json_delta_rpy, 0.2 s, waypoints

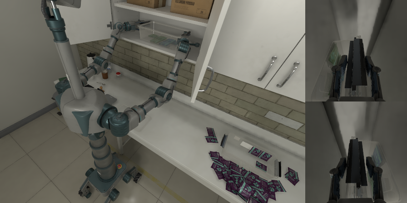R 775 -194 781, 92 39 0, 1 -1 -100, 51. L 790 202 781, 90 -44 1, -1 -1 100, 46. Base. Camera -291 -603 1120, 64 38 -67, 56 -83 7

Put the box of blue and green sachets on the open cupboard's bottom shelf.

{"right": {"position": {"x": 0.1, "y": 1.4, "z": -1.4}, "rotation": {"roll": 0.7, "pitch": 0.6, "yaw": 0.3}, "grip": 0.57}, "left": {"position": {"x": -0.2, "y": -2.2, "z": -0.1}, "rotation": {"roll": -0.3, "pitch": 0.3, "yaw": 0.1}, "grip": 0.56}, "base": {"forward": 0.0, "left": 0.6, "turn_left": 0.0}}
